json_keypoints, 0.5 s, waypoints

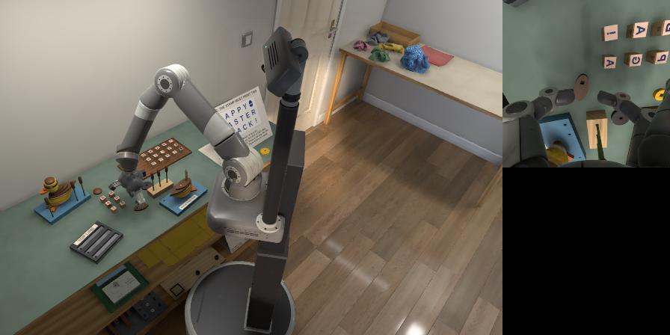R 544 -102 882, 2 -2 -100, 72 -69 3, 34, tips 0 -30 158, 30 124 157, 0 27 160, -30 124 157. Base. Camera -22 1038 2202, 4 -74 -67, -99 -12 8
{"arm": {"points": [541.9, -99.3, 1001.5, 524.9, -83.3, 880.8, 563.9, -120.3, 882.3], "thumb": [0.0, -29.7, 158.0], "index": [30.3, 124.4, 157.1], "middle": [0.0, 27.4, 160.5], "ring": [-30.3, 124.4, 156.7]}, "base": [0.0, 0.0, 0.000]}

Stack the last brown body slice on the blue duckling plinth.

{"arm": {"points": [534.1, -98.0, 999.5, 519.3, -79.2, 878.8, 553.1, -122.4, 880.3], "thumb": [0.0, -30.0, 158.3], "index": [30.3, 124.2, 157.6], "middle": [0.0, 27.5, 160.4]}, "base": [0.2, 0.0, 0.001]}
